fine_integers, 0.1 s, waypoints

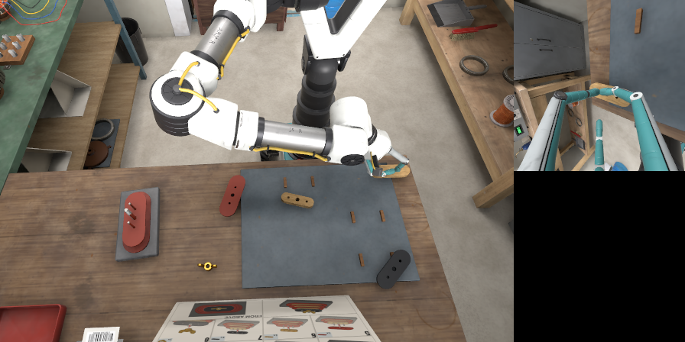R 399 130 55, 3 61 -79, -55 -65 -53, 43, tips 0 -5 200, 5 4 200, -63 36 200. Base. Camera 800 -266 822, -49 1 -87, 8 100 -3
39856,12963,5523,-23839,7248,2040,4318,0,-481,20043,487,382,20049,-6321,3647,19975,0,0,0

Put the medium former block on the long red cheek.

40133,12947,5194,-23839,7247,2045,2747,0,-228,19982,192,86,19954,-6223,3607,19980,-2,55,2
